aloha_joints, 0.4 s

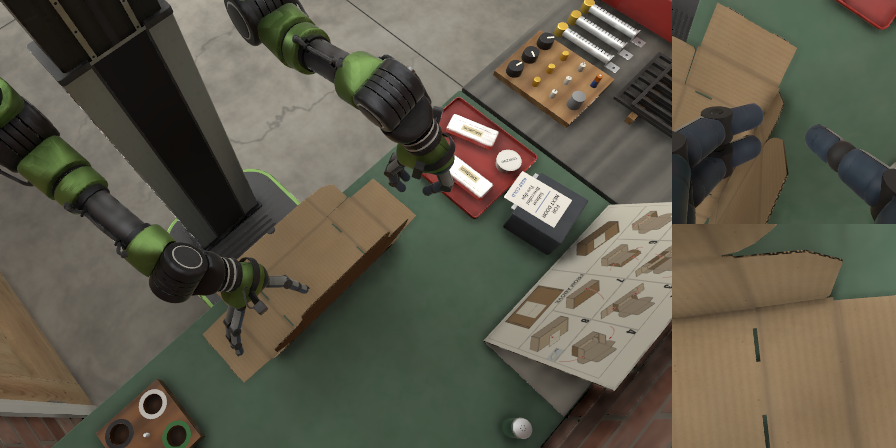R joints -8 -15 94 43 -55 70, 451 -122 52, 46 -4 -89, -3 -100 3, 126, tips 0 -85 140, 12 84 140, -12 84 140. L joints -5 -2 113 -18 -77 -153, 495 217 213, -2 0 -100, 92 40 -2, 27, tips 0 23 145, 12 -22 147, -12 -22 146. Torso joints 836. Base. Camera 702 -137 989, -30 24 -92, 69 72 -4
[-0.091, -0.041, 1.977, -0.321, -1.337, -2.664, 0.22, 0.000, 0.023, 0.145, 0.012, -0.022, 0.147, -0.012, -0.022, 0.146, -0.135, -0.263, 1.639, 0.754, -0.954, 1.230, 1.00, 0.000, -0.085, 0.140, 0.012, 0.084, 0.140, -0.012, 0.084, 0.140, 0.836, 0.000, 0.000, 0.000]

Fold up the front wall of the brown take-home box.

[-0.103, -0.079, 2.007, -0.360, -1.325, -2.604, 0.22, 0.000, 0.023, 0.145, 0.012, -0.022, 0.146, -0.012, -0.022, 0.146, -0.139, -0.252, 1.613, 0.760, -0.940, 1.220, 1.00, 0.000, -0.085, 0.140, 0.012, 0.084, 0.141, -0.012, 0.084, 0.141, 0.835, 0.000, 0.000, 0.000]
